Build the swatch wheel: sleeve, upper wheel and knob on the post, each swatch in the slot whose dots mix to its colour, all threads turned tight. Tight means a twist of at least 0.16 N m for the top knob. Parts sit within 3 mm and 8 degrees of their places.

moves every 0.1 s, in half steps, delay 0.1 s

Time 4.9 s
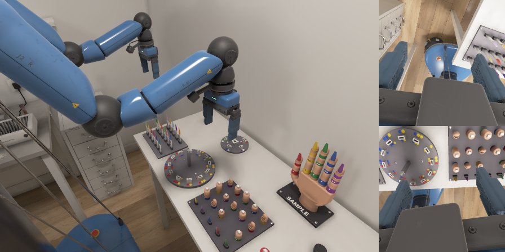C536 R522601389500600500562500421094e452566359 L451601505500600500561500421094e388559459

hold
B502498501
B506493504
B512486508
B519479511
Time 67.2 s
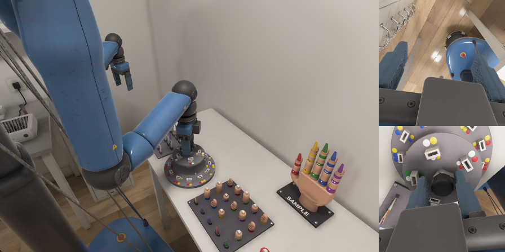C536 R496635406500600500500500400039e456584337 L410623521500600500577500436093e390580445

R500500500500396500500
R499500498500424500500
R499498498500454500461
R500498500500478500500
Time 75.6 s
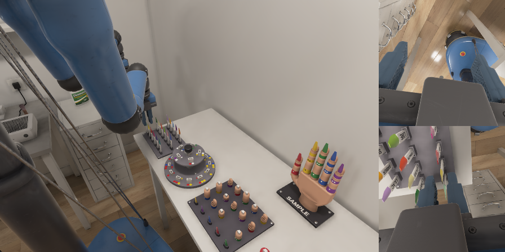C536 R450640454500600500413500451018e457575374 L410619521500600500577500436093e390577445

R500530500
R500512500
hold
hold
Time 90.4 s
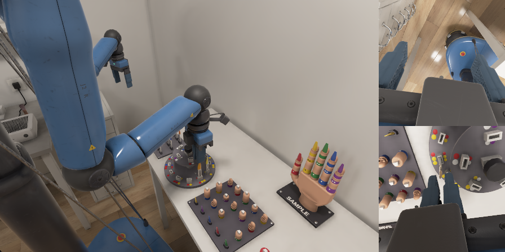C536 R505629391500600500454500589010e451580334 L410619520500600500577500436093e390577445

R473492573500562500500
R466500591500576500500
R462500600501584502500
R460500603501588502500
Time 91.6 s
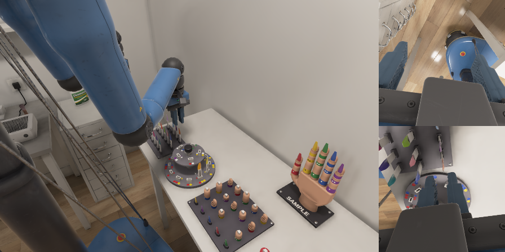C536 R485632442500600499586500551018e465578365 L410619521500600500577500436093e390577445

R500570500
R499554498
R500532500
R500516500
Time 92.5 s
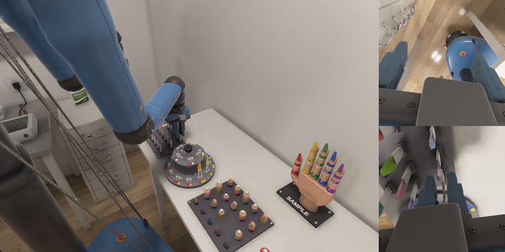C536 R485646442500600500587500550018e465578366 L410619520500600500577500436093e390577445

hold
R500498500
hold
hold
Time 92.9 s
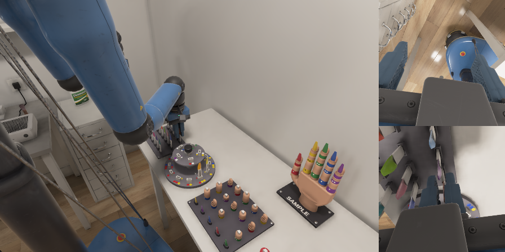C536 R485646442500600500587500549003e465578366 L410619521500600500577500436093e390577445

hold
hold
R500492500
R500482500
R499466498
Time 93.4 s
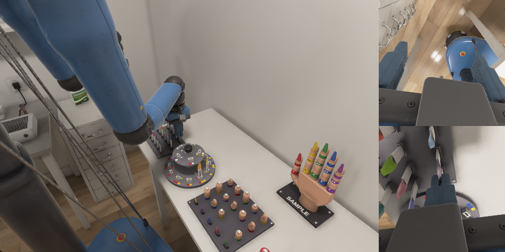C536 R485645442500600500587500549002e465578365 L410619521500600500577500436093e390577445

R500452496500498500500
R503446485500490500500
R507444468500482500500
R512444440500468500500
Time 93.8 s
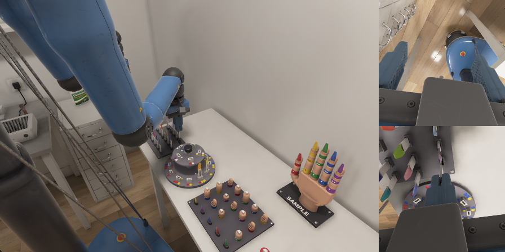C536 R485635440500600500584500554002e464579362 L410619521500600500577500436093e390577445

R516446415498456501500
R519446400498448501500
R521448396500444500500
R521458391499442498500
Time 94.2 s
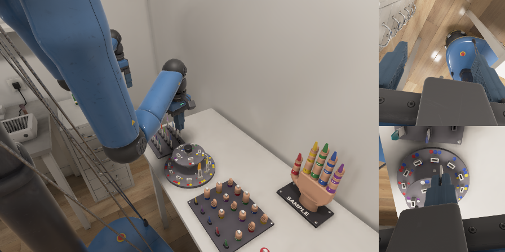C536 R489622421500600501561500579002e461581346 L410619521500600500577500436093e390577445

R521472391497442499500
R521498396497442499500
R520526401499446498500
R517556417500456500500
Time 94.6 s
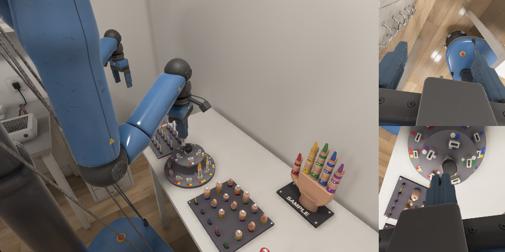C536 R493619399500600500522500597002e451579331 L410619521500600500577500436093e390577445

R513578438500466500500
R509582463499478498500
R504574484499490498500
R501552495
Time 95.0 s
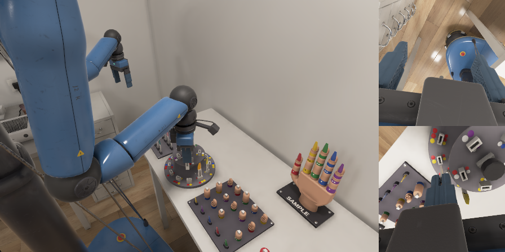C536 R496635387500600500500500600002e445578326 L410618520500600500577500436093e390577445

R499532498
R499514498
hold
hold
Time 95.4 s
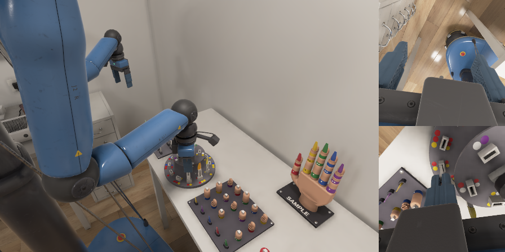C536 R496641386500600500500500600002e444578325 L410619521500600500577500436093e390577445

hold
R501500502
R501502502
R501504502
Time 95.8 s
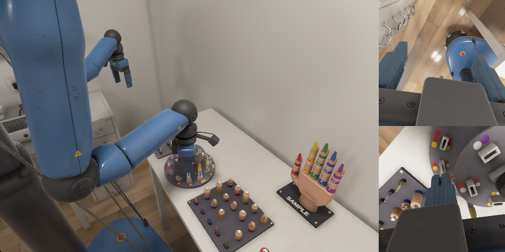C536 R496641387500600500500500600002e445578326 L410619521500600500577500436093e390577445

R501506502
R500506500
R499508498
R499510498
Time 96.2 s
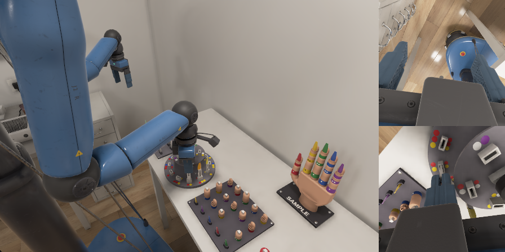C536 R496643387500600500500500600002e445578326 L410619520500600500577500436093e390577445

R500512500
R500510500
R500508500
R500508500
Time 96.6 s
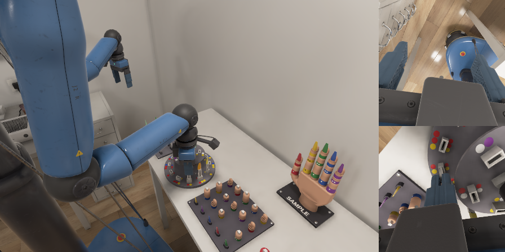C536 R496645387500600500500500600002e445578326 L410619521500600500577500436093e390577445

hold
hold
R500502500500500500510
R500502500500500500508
hold
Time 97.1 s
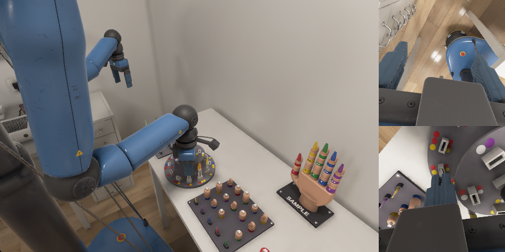C536 R496645387500600500500500600002e445578326 L410619520500600500577500436093e390577445

hold
hold
hold
R500492500
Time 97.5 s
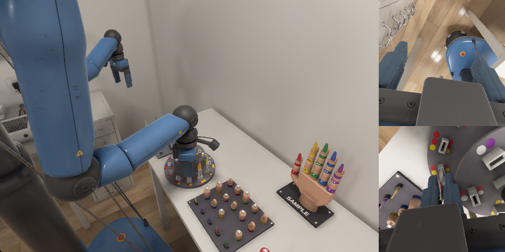C536 R496646387500600500500500600010e445578326 L410619521500600500577500436093e390577445

R499478498
R499460498
R500438500
R499434505500502500500
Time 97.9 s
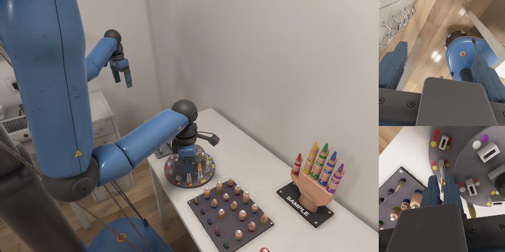C536 R496637387500600500500500600010e444578326 L410619520500600500577500436093e390577445

R494450513500508500500
R486472531500520500508
R476488555500536500500
R467498576498548501500
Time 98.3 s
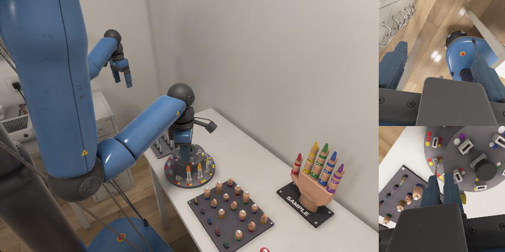C536 R493630394501600500516500599010e449579327 L410619520500600500577500436093e390577445

R460500592499560503500
R456500601501566502500
R455500604500566500500
R457500598500564500500
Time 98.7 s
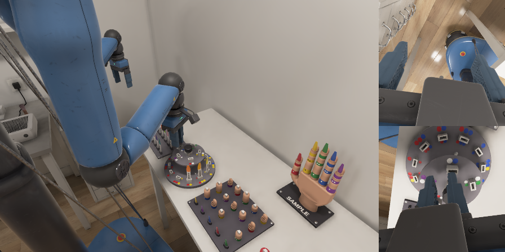C536 R484630415500600499559500581018e458581340 L410619521500600500577500436093e390577445

R461498589503560501500
R468500573503550501500
R477502552501536502500
R487512530501522502500
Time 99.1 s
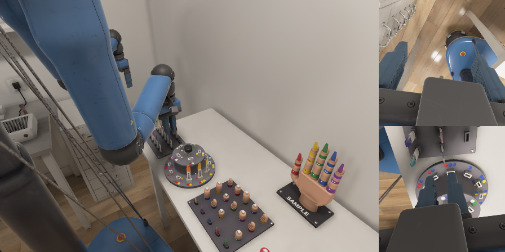C536 R476630431500600500585500553018e461580353 L410619521500600500577500436093e390577445

R496534514
R499554503
R499562498
R499556498
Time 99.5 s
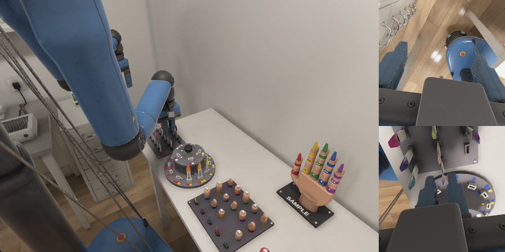C536 R476640433500600500587500550018e461580354 L410619520500600500577500436093e390577445

R500540500
R500522500
R500508500
hold
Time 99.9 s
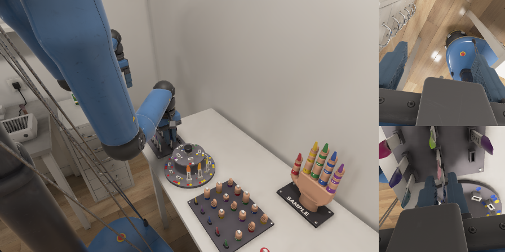C536 R476646433500600500587500550018e461580354 L410619521500600500577500436093e390577445

hold
R500498500500500500482
hold
hold
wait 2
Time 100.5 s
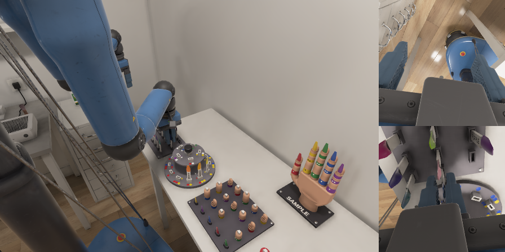C536 R476646433500600500587500550003e461580354 L410619521500600500577500436093e390577445

hold
R499494498
R499478498
R500470500
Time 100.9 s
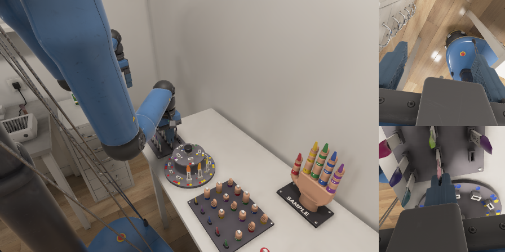C536 R476644433500600500586500550002e461580354 L410619521500600500577500436093e390577445

R500476500500502500500
R503486498500510500500
R509494495500526500500
R516498496500546500500
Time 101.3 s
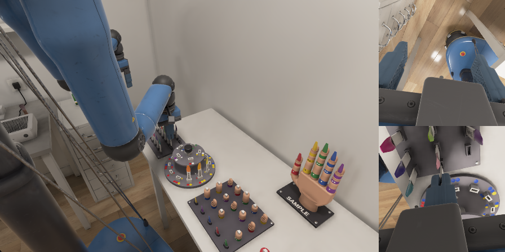C536 R477641432500600500591500542002e461580354 L410619521500600500577500436093e390577445

R524500493500572500500
R531500489500590500500
R533500486500598500500
R533500486500602500500
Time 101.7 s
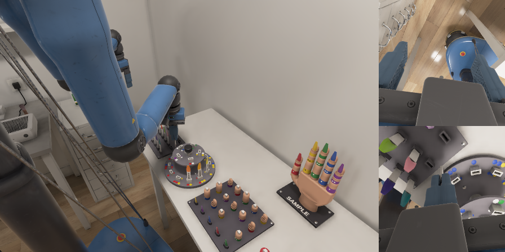C536 R483641430500600500598500479002e462580353 L410619521500600500577500436093e390577445

R534500487499602498500
R533500488499602498500
R533500488500604500500
R532500487500598500500
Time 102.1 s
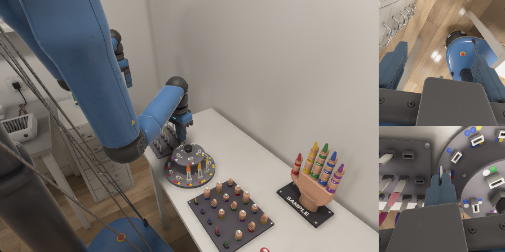C536 R490641428500600500554500416002e463580352 L410619521500600500577500436093e390577445

R528500489500586500500
R523500492500568500500
R515500494500546500500
R508500498500526500500
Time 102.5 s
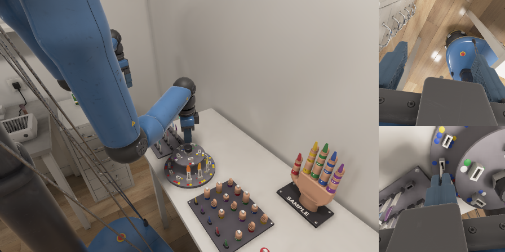C536 R495641426500600500505500400002e463580352 L410619520500600500577500436093e390577445

R502500499500510500500
hold
R500498500500500500500
hold
R500500500
R499502498
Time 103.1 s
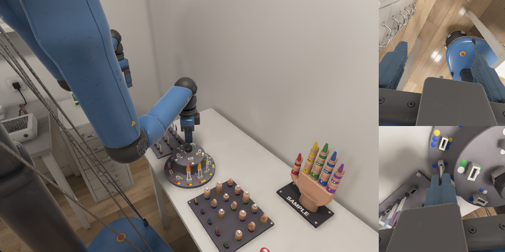C536 R496641425500600500500500400002e464580352 L410619521500600500577500436093e390577445

R499506498
R500508500
R500508500
R500508500
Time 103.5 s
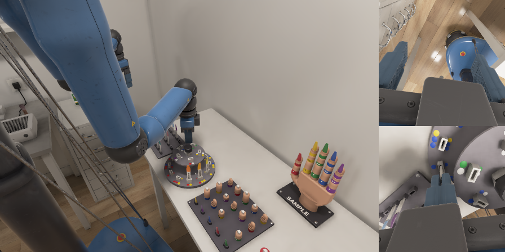C536 R496642425500600500500500400002e464580352 L410619521500600500577500436093e390577445

R500510500
R500510500
R500508500
R500508500
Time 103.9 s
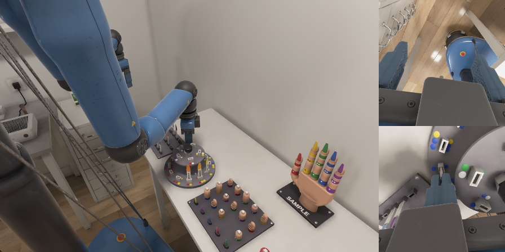C536 R496645425500600500500500400002e464580353 L410619521500600500577500436093e390577445

R500508500
hold
hold
hold
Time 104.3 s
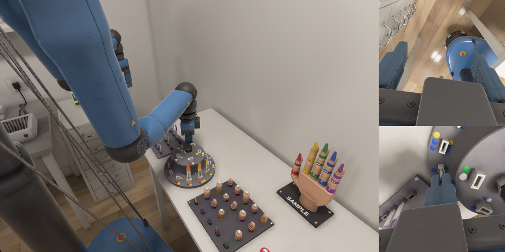C536 R496645425500600500500500400002e464580353 L410619520500600500577500436093e390577445

R500500500
hold
hold
hold
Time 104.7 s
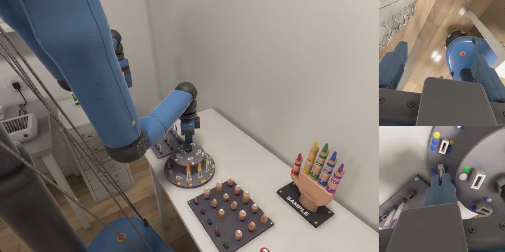C536 R496645426500600500500500400002e464580353 L410619520500600500577500436093e390577445

R500500500500500500510
R500500500500500500508
hold
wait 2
R500488500
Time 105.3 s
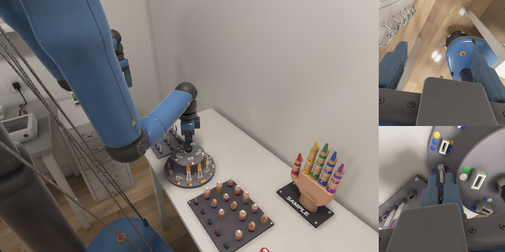C536 R496645426500600500500500400010e464580353 L410619521500600500577500436093e390577445

R499472498
R499456498
R499444498
R500456500
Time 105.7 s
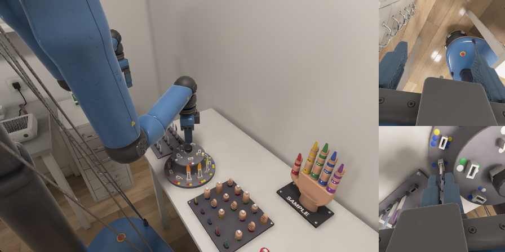C536 R496636425500600500500500400010e463580352 L410619521500600500577500436093e390577445

R498480501500502500508
R487494501500516500500
R468498500500534500500
R443500500500554500500
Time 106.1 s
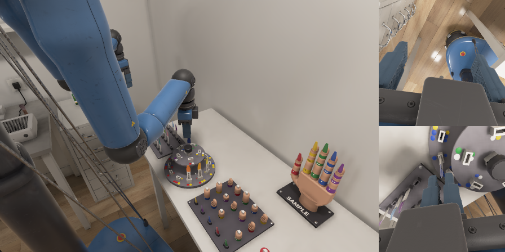C536 R492634426500600500487500401012e463580351 L410619521500600500577500436093e390577445

R421500503500574500500
R411500505500586500500
R408500504500592500500
R420500502501580502500
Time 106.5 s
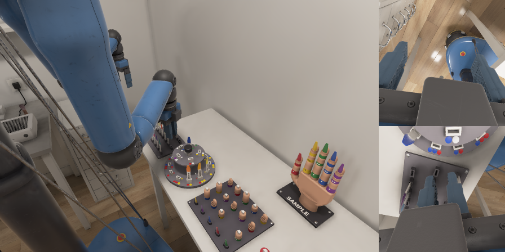C536 R474634426501600500432500427018e460580348 L410619520500600500577500436093e390577445

R444500502501558502500
R466504501501536502500
R484512500501516502500
R496530500
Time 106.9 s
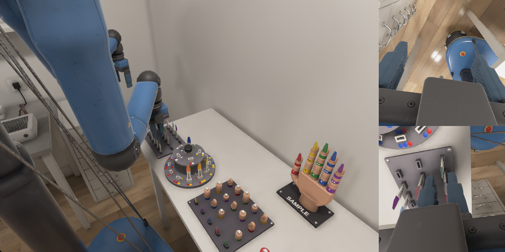C536 R465635427500600500413500450018e460581347 L410619521500600500577500436093e390577445

R500552500498500501500
R500554500
R500540500
R500522500
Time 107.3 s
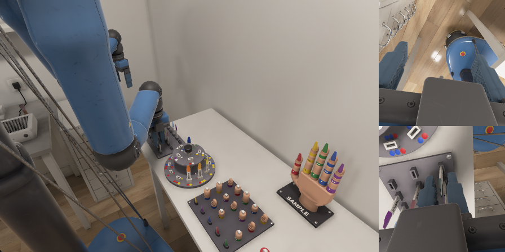C536 R465645427500600499413499450018e460581347 L410619521500600500577500436093e390577445

hold
hold
hold
R500500500502500499482
hold
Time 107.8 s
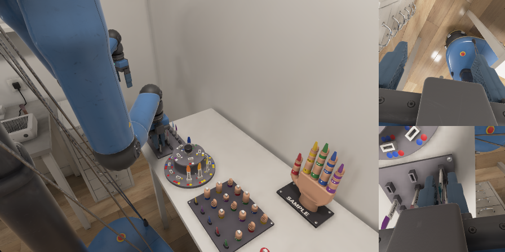C536 R465646427500600500413500450018e460581347 L410619520500600500577500436093e390577445

R500500500500500500500
hold
hold
hold
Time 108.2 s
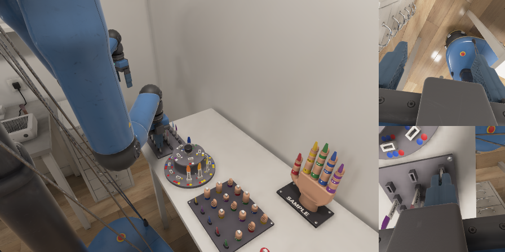C536 R465646427500600500413500450002e460581347 L410619521500600500577500436093e390577445

R499490498
R500474500
R502450499500494500500
R506426499500484500500
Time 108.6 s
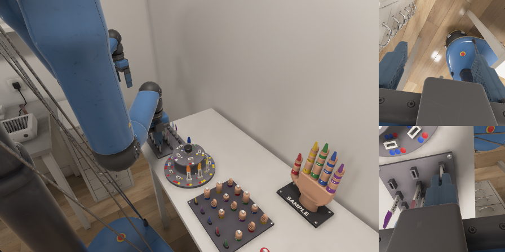C536 R465640427500600500414500448002e460581347 L410619521500600500577500436093e390577445

R515414498500464500500
R524418498498440501500
R530440497497418499500
R537468497499404498500
